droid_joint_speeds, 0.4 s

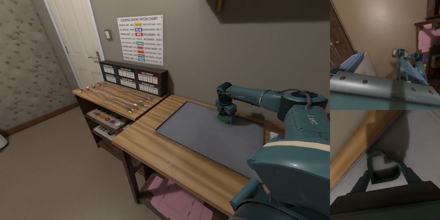R joints 85 75 -99 62 -107 77 92, 417 -684 31, -6 -36 -93, -98 18 0, 81. L joints 8 113 13 105 118 -103 19, 333 434 296, 0 0 -100, 0 -100 0, 110. Torso joints 326. Base. Head -32 33. Camera 105 -47 474, 71 -44 -55, -53 -85 0

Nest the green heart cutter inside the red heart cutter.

[0.22, 0.28, 0.13, 0.28, -0.12, 0.28, -0.15, 0.35, 0.00, 0.00, 0.00, 0.00, 0.00, 0.00, 0.00, 0.00, 0.000, 0.000, 0.000, 0.000, 0.00, 0.00]
